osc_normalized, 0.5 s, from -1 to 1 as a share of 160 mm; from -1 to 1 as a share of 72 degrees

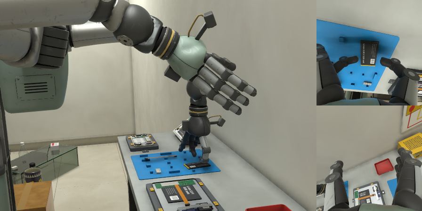R 441 -488 1187, 86 -9 -50, -29 -90 -33, 126, tips 0 -75 145, 23 74 147, 0 74 147, -23 74 147. L 524 -75 875, -3 -1 -100, 2 -100 1, 47, tips 0 33 129, 23 -101 131, 0 -32 131, -23 -99 133. Base. Camera 82 -1180 1298, 27 94 -20, 96 -28 -4

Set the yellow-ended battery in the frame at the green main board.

[-0.001, 0.003, 0.002, 0.000, 0.000, 0.000, -1.00, 0.000, 0.000, 0.000, 0.000, 0.000, 0.000, 0.000, 0.000, 0.000, 0.000, 0.000, 0.000, 0.003, 0.001, -0.018, 0.000, 0.000, 0.000, 0.24, 0.000, 0.000, 0.000, 0.000, 0.000, 0.000, 0.000, 0.000, 0.000, 0.000, 0.000, 0.000, 0.000, 0.000, 0.000]
